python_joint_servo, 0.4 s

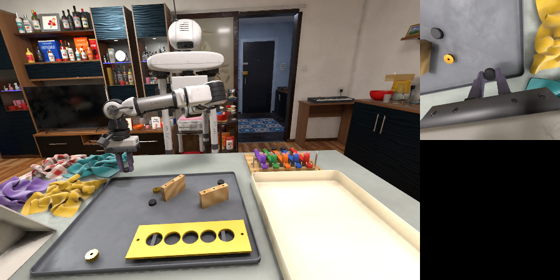R joints -13 107 92 104 74 84 -78, 623 -316 90, 1 -1 -100, -20 -98 0, 24. Torso joints 555. Base. Camera 1324 -145 411, -92 21 -33, 23 97 -4
arm.servo_j([-0.230, 1.868, 1.604, 1.811, 1.299, 1.463, -1.362])
arm.gripper.move(0.024)
torso.move(0.555)
base.move(0.000, 0.000, 0.000)

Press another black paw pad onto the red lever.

arm.servo_j([-0.517, 1.900, 1.492, 2.010, 1.247, 1.495, -1.295])
arm.gripper.move(0.000)
